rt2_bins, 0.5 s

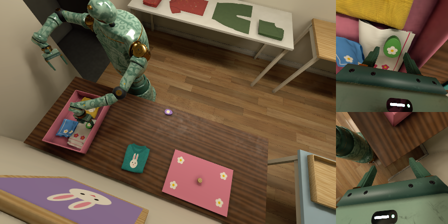R 449 -343 178, 12 43 -89, 99 -6 10, 90. L 642 145 54, 15 5 -99, -37 93 -1, 67. Base. Camera 607 836 1124, -36 -22 -90, -61 79 5

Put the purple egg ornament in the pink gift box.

0 128 128 128 128 128 128 45 127 120 171 129 113 140 100 128 128 128
